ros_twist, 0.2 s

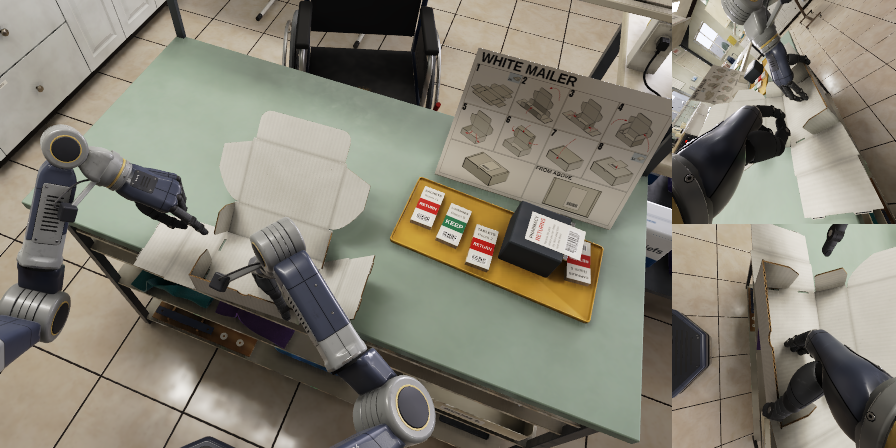R 476 -51 890, -22 -32 -92, 55 74 -39, 96, tips 15 -8 122, 21 106 124, 4 106 126, -13 107 122, -28 103 103. L 521 177 964, 13 -10 -99, -19 97 -12, 0, tips 33 -78 95, 29 -110 122, 5 -40 64, -10 -38 59, -22 -37 54. Base. Camera 159 -271 1753, 51 17 -84, 37 -93 4

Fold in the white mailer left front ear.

right_twist: {linear: {x: 0.000, y: 0.000, z: 0.000}, angular: {x: 0.00, y: 0.00, z: 0.00}}
right_gripper: {position: 0.096}
right_thumb: {thumb_x: 0.000, thumb_y: 0.000, thumb_z: 0.000}
right_index: {index_x: 0.000, index_y: 0.000, index_z: 0.000}
right_middle: {middle_x: 0.000, middle_y: 0.000, middle_z: 0.000}
right_ring: {ring_x: 0.000, ring_y: 0.000, ring_z: 0.000}
right_little: {little_x: 0.000, little_y: 0.000, little_z: 0.000}
left_twist: {linear: {x: 0.157, y: -0.130, z: 0.069}, angular: {x: 0.14, y: -0.30, z: -0.54}}
left_gripper: {position: 0.000}
left_thumb: {thumb_x: 0.000, thumb_y: 0.000, thumb_z: 0.000}
left_index: {index_x: 0.000, index_y: 0.000, index_z: 0.000}
left_middle: {middle_x: 0.000, middle_y: 0.000, middle_z: 0.000}
left_ring: {ring_x: 0.000, ring_y: 0.000, ring_z: 0.000}
left_little: {little_x: 0.000, little_y: 0.000, little_z: 0.000}
cmd_vel: {linear: {x: 0.000, y: 0.000}, angular: {z: 0.00}}
